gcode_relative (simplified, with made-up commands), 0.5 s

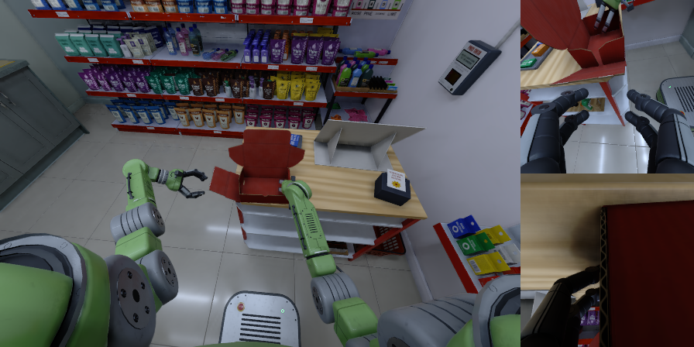R 625 -95 886, 66 2 -75, -2 100 1, 3, tips 19 -5 144, 18 14 143, -18 15 143, -18 -4 143. L 555 312 935, 19 -79 -59, -96 -4 -27, 55, tips 18 36 146, 18 -35 147, -18 -36 147, -18 36 146. Base. Head 5 52. Camera 108 7 1622, 62 5 -79, 8 -100 0

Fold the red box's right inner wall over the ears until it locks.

T1 G91 G1 X0.0 Y0.0 Z0.0 A0.0 B0.0 C0.0 S0.3
T1 M100 (ring) 0.0 0.3 1.0
T2 G91 G1 X0.9 Y1.3 Z-14.8 A-1.6 B2.3 C2.4 S55.4
